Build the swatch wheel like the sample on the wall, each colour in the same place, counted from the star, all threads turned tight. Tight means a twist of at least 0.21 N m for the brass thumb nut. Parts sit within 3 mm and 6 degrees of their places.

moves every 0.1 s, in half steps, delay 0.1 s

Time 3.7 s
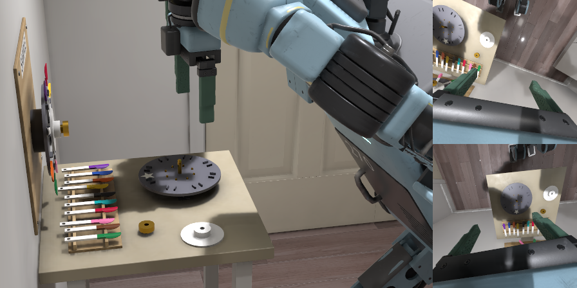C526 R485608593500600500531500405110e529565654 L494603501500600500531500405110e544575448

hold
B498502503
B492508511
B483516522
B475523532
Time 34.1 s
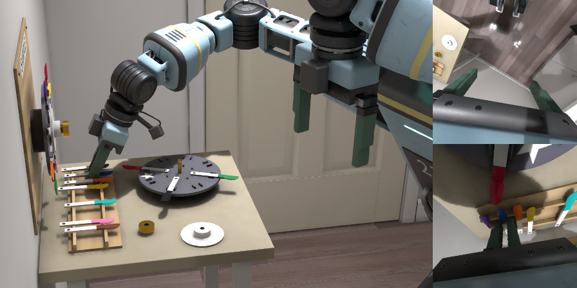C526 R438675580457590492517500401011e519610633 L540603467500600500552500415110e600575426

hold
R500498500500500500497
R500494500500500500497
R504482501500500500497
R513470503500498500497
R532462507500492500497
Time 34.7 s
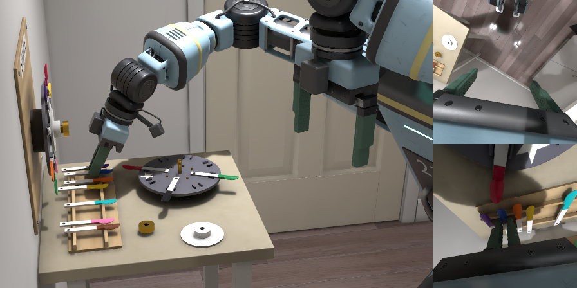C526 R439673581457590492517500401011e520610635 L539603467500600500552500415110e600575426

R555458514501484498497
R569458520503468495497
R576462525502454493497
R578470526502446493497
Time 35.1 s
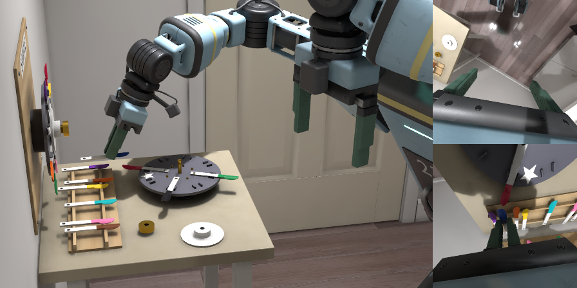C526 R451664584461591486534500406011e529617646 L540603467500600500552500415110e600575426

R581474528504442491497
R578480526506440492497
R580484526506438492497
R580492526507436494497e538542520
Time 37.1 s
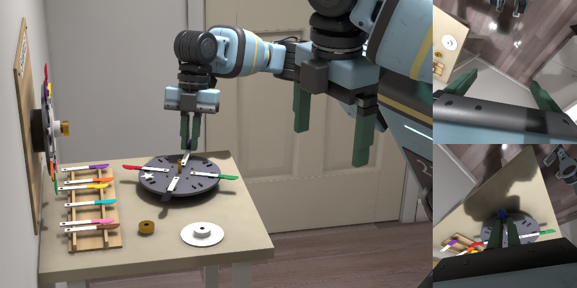C526 R488670595493596471598501480011e550641656 L540603467500600500552500415110e600575426

R500508502
R500508502
R501508504
R501508504
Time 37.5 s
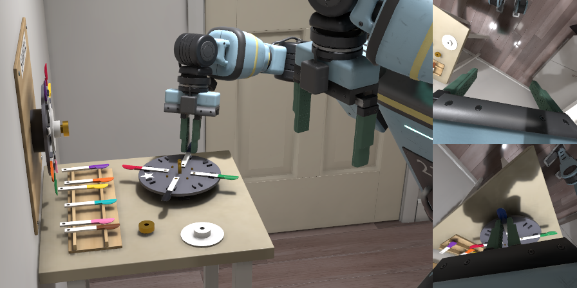C526 R488672596493595471598501480011e550642656 L540603467500600500552500415110e600575426

R500508502
R500506502
R500504502500500500523
hold
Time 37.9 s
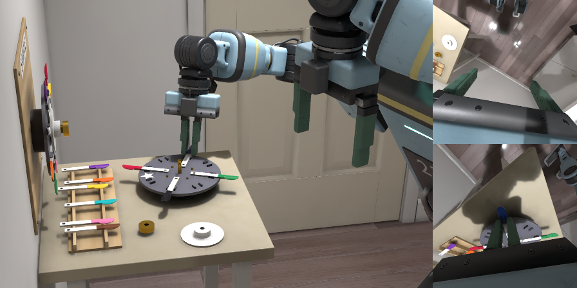C526 R488673596493595471598501480011e551643656 L540603466500600500552500415110e600575426

hold
R500500500
hold
hold
R500478500
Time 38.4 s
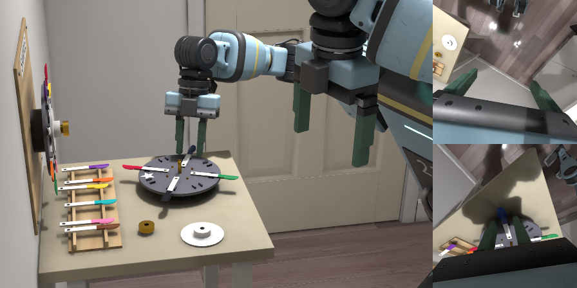C526 R488673596493595471598501480034e551643657 L540603467500600500552500415110e600575426

R496456499500502500500
R480440494498512500500
R461442491496526501500
R433462487494544501500
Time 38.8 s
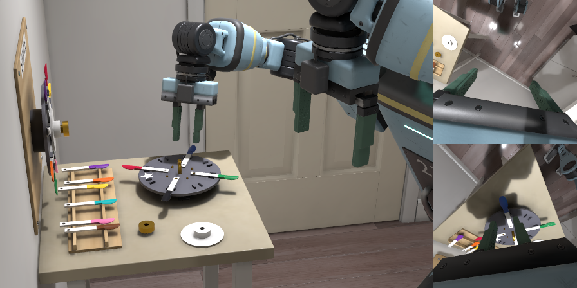C526 R485663596491595471596501473034e548640656 L540603467500600500552500415110e600575426

R414488484492558502500
R406504484491564504500
R406510486492566508500
R406516486492566510500
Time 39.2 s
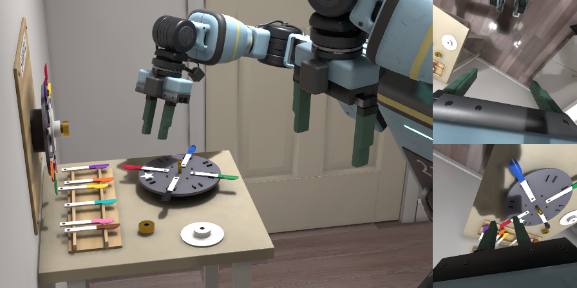C526 R465661592475593473573500431034e538628652 L539603467500600500552500415110e600575426

R408524485492566510500
R413530488494564510500
R417534489496558509500
R427532489498540507500
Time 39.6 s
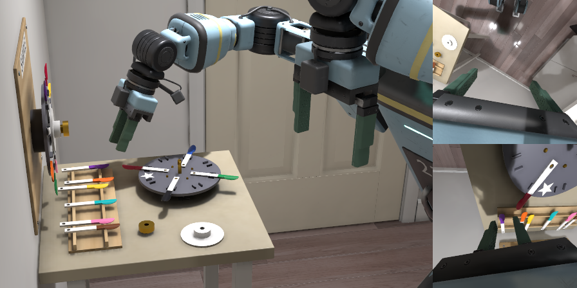C526 R448666590461590483538500408034e531619648 L539603467500600500552500415110e600575426

R444528491499518504500
R472518494
R492510500
R500504500498500500500
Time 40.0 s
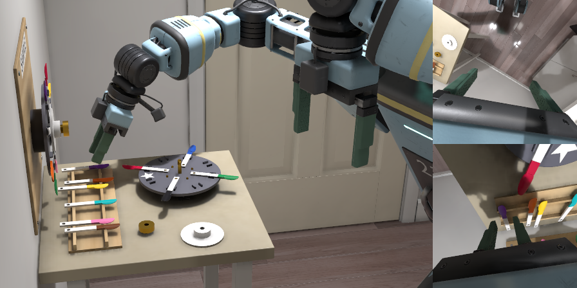C526 R438670588457589488526500403034e524611640 L539603467500600500552500415110e600575426

hold
R500500500
hold
R500502500500500500483
R496508499e495506497
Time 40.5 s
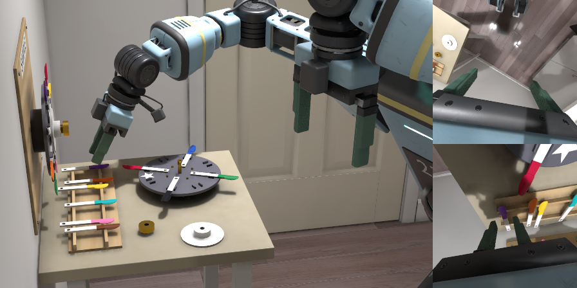C526 R438670588456589488526499403034e524612640 L539603467500600500552500415110e600575426

R489514497502502500500
R487518497
R489516497
R493514498
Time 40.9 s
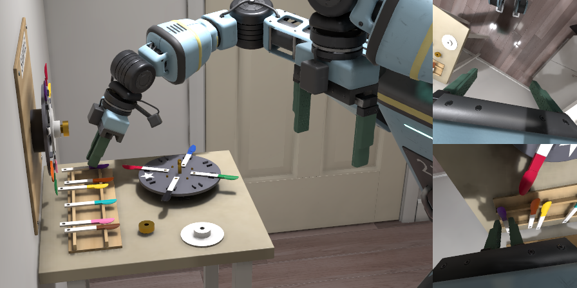C526 R436674588456589489525500403017e522611637 L539603467500600500552500415110e600575426

R496512499
R498508500
R500504500500500500491
hold
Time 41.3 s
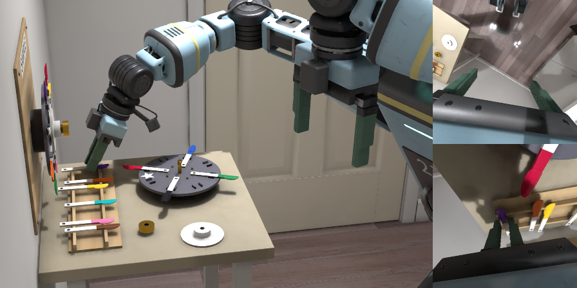C526 R435676588456589489525500403011e521611637 L539603467500600500552500415110e600575426

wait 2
R500500500500500500497
R500496500500500500497
R502492500500500500497
R513482501498500500497
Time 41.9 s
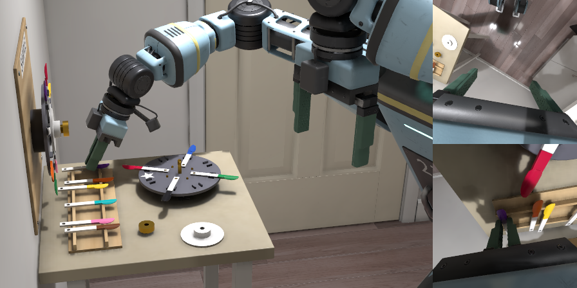C526 R435675588456589489525500403011e521611637 L539603467500600500552500415110e600575426

R528472504500498500497
R547466497501488498497
R558460484502474493497
R555456464504456491497
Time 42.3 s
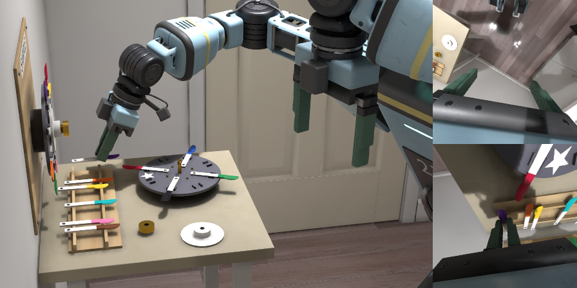C526 R443669587458590486531500405011e525613641 L540603467500600500552500415110e600575426

R548454451505440488497
R541460449508428490497
R536468454508422492497
R530480464507416494497
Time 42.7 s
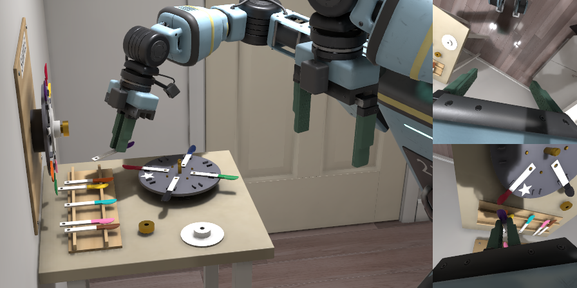C526 R454659576476594474575501434011e525610641 L540603467500600500552500415110e600575426

R525490475505410495497
R520498481503404497497e477490473
R519502483504404499500
R518502488504406499500
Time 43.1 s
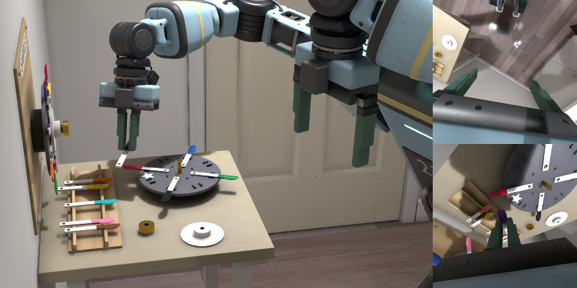C526 R459658572499595468600500497011e521607635 L539603467500600500552500415110e600575426

R518500488502406501500
R518502489502406501500
R516502490502404501500
R514500490502404501500
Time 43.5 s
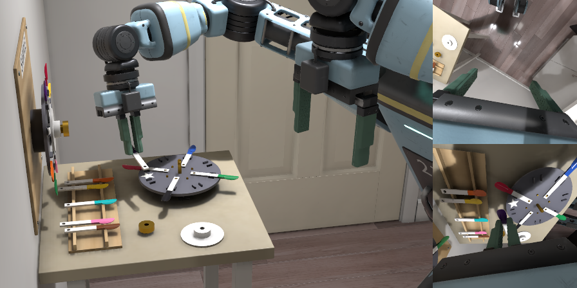C526 R463658569519595477578500563011e515604626 L540603467500600500552500415110e600575426

R515502492503406503497
R513502493501406504497
R513500493501404504497
R510500491501404504497
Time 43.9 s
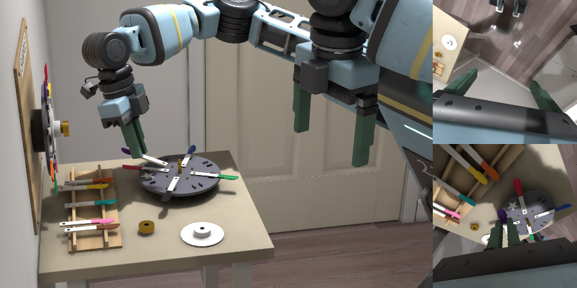C526 R465658568527596495519500598011e511602618 L539603467500600500552500415110e600575426

R510502491501406504497e488500476
R509512494499412502497
R507522494499422502497
R503536495499448502497
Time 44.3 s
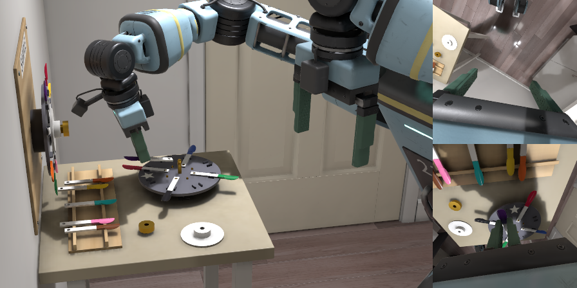C526 R467660566522597511455500590011e509602614 L539603467500600500552500415110e600575426

R501542498498476500497
R500532500500494500497
R500516500500498500497
R500504500500500500497
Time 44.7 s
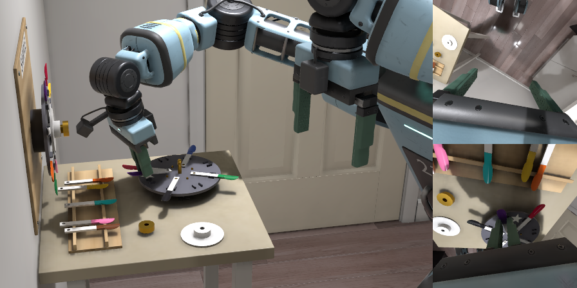C526 R467667566520597513446500584011e508604614 L539603467500600500552500415110e600575426

R500500500500500500497
R500500500500500500497
R500500500500500500497
R500500500500500500497
R500502500498502500497
R499506502498502500497
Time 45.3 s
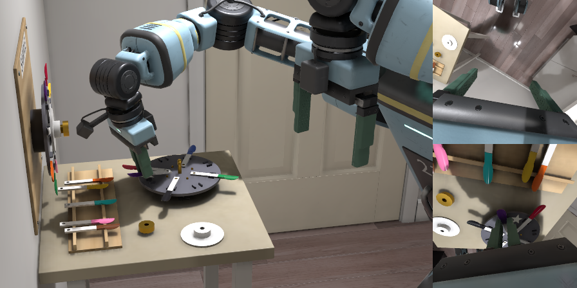C526 R467667566520597513446500584011e508604614 L540603467500600500552500415110e600575426

R499508502500500500497
R500510500500500500497
R500510498500500500497
R498510500500500500497
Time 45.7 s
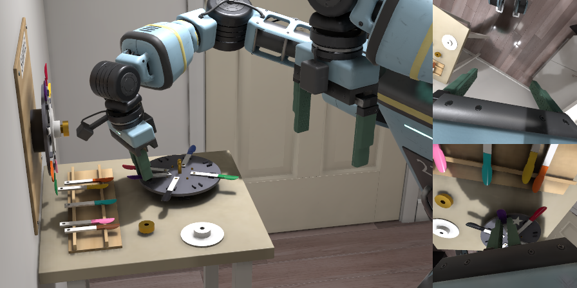C526 R467669566520597513446500584011e508605614 L539603467500600500552500415110e600575426

R498510499
R498512499
R498512499
R498510499
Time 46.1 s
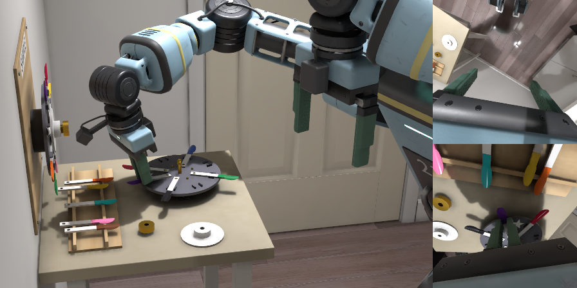C526 R467671566521597513446500584011e508605613 L540603467500600500552500415110e600575426

R498506499
R498504499500500502523
hold
hold
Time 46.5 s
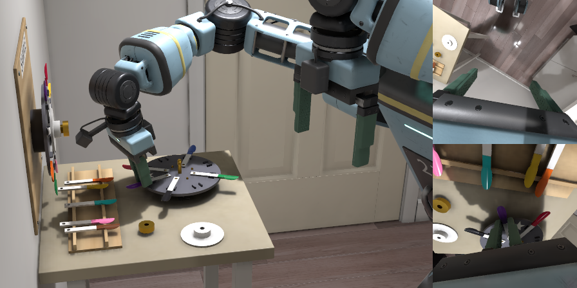C526 R466672566520597513446500584029e508605613 L540603467500600500552500415110e600575426

hold
hold
hold
R500476500
R500454500500504500500
